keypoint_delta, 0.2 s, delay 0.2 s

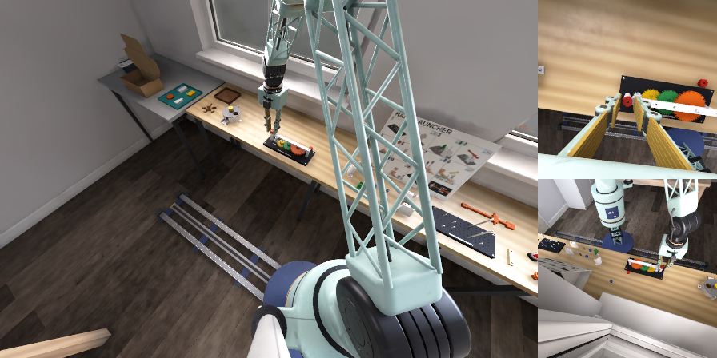R 19 706 791, 0 100 0, 84 0 -55, 32. Base. Camera 804, 0 84 54, 100 0 0

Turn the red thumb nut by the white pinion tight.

R500500499507500476493500526 B500500500
